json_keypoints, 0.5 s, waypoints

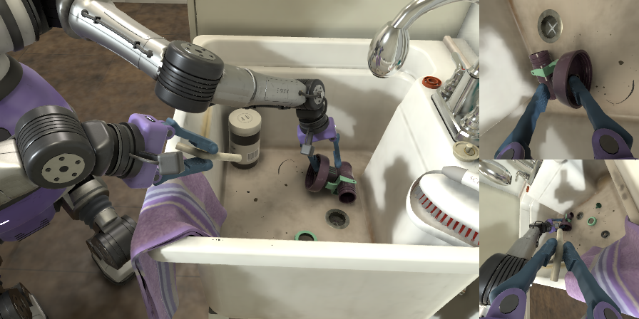R 491 245 386, 13 84 -52, 11 -54 -84, 9. L 477 632 88, 34 18 -92, -68 -63 -38, 36. Camera 816 14 780, -51 48 -71, 68 74 1
{"right": {"points": [475.2, 144.4, 448.8, 489.0, 253.3, 398.1, 492.2, 237.6, 373.7]}, "left": {"points": [435.8, 610.0, 198.5, 458.2, 614.5, 77.4, 496.1, 649.6, 98.6]}}

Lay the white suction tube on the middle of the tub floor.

{"right": {"points": [475.7, 147.0, 449.6, 487.6, 254.3, 396.3, 489.0, 243.9, 379.3]}, "left": {"points": [438.3, 596.4, 240.1, 454.0, 592.3, 118.0, 495.6, 625.5, 135.0]}}
